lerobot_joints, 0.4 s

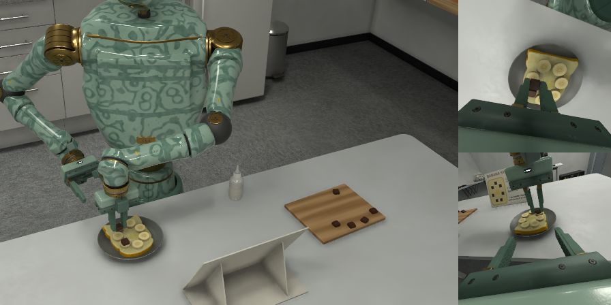R joints -25 44 -27 130 140 14 51, 328 -143 84, 78 55 -31, 58 -82 1, 80. L joints 77 -3 -92 71 101 -98 132, 458 -70 71, -1 0 -100, -45 89 0, 20. Torso joints 311. Base. Camera 1758 69 1176, -83 10 -55, 9 99 6
{"right_j1.pos": -24.9, "right_j2.pos": 43.5, "right_j3.pos": -27.1, "right_j4.pos": 129.8, "right_j5.pos": 140.0, "right_j6.pos": 13.7, "right_j7.pos": 50.8, "right_grip.pos": 72, "left_j1.pos": 77.3, "left_j2.pos": -2.6, "left_j3.pos": -92.4, "left_j4.pos": 70.7, "left_j5.pos": 101.3, "left_j6.pos": -98.3, "left_j7.pos": 132.1, "left_grip.pos": 19, "t1.pos": 311.2, "forward.pos": 0.0, "left.pos": 0.0, "turn_left.pos": 0.0}

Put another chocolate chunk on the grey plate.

{"right_j1.pos": -24.9, "right_j2.pos": 43.6, "right_j3.pos": -27.0, "right_j4.pos": 129.8, "right_j5.pos": 140.1, "right_j6.pos": 13.6, "right_j7.pos": 50.8, "right_grip.pos": 72, "left_j1.pos": 77.0, "left_j2.pos": -3.1, "left_j3.pos": -92.3, "left_j4.pos": 69.8, "left_j5.pos": 100.5, "left_j6.pos": -97.6, "left_j7.pos": 131.4, "left_grip.pos": 17, "t1.pos": 311.2, "forward.pos": -0.2, "left.pos": 0.1, "turn_left.pos": 0.0}
